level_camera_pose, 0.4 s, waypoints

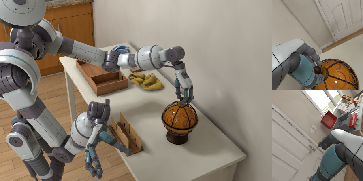R -63 901 782, 69 25 -68, -70 0 -71, 119, tips 21 -14 152, 30 130 154, 6 130 155. L 283 1081 1400, 0 100 -1, -57 0 82, 27, tips 22 -35 153, 34 -82 154, 9 -83 154. Base. Camera 1379, 1 59 80, 100 -2 0
R484725445569525432430500429119t500500500i500500500m500500500 L571770600500600499443500582027t500500500i500500500m500500500 B500500500

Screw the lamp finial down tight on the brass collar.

L570770600500600499401500514029t500502500m500499500
